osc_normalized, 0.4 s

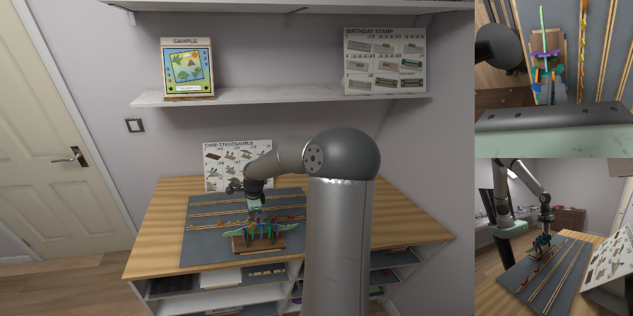R 505 23 998, 0 0 -100, 100 0 0, 3. Base. Camera 21 139 1603, 83 -10 -55, -12 -99 0

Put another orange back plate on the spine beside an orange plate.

[-0.001, 0.005, -0.057, 0.000, 0.000, 0.000, 1.00, 0.000, 0.000, 0.000]
